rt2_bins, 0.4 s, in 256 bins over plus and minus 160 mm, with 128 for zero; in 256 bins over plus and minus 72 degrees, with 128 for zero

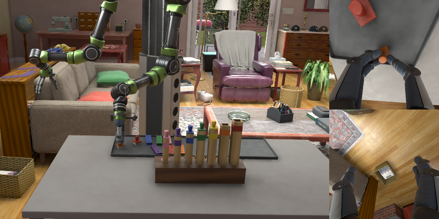R 274 -600 114, 0 0 -100, 100 0 0, 126, tips 0 -75 146, 12 74 147, -12 74 147. L 525 185 43, 0 0 -100, 81 59 0, 9, tips 0 13 147, 12 -14 148, -12 -12 148. Base. Camera 1790 1198 722, -81 -49 -31, -53 85 3

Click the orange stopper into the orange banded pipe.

0 128 128 128 128 128 128 0 128 128 128 128 128 128 128 128 128 128 131 147 128 128 129 255 128 119 123 128 134 124 128 135 124 128 128 128
